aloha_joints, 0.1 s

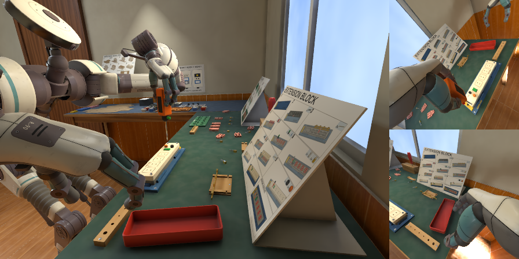R joints -17 104 51 99 122 -49 -1, 729 -415 148, -14 38 -92, 95 32 -1, 79, tips 22 8 153, 30 108 155, 6 108 154. L joints 118 47 -58 133 73 -94 56, 596 80 225, -4 2 -100, -92 40 4, 36, tips 22 -29 153, 30 -85 154, 6 -86 154. Torso joints 277. Base. Camera 975 -629 329, -33 90 -28, 95 32 -6
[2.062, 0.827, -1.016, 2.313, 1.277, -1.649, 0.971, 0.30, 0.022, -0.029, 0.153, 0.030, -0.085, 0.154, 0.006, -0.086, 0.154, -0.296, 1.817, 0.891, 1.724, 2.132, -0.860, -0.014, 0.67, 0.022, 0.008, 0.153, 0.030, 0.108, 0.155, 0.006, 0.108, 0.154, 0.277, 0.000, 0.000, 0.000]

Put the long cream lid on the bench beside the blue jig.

[2.075, 0.831, -1.000, 2.298, 1.303, -1.654, 0.947, 0.18, 0.025, -0.060, 0.144, 0.029, -0.066, 0.149, 0.007, -0.074, 0.150, -0.242, 1.836, 0.838, 1.868, 1.951, -0.787, 0.206, 0.67, 0.022, 0.008, 0.153, 0.030, 0.108, 0.155, 0.006, 0.108, 0.154, 0.278, 0.000, 0.000, 0.000]
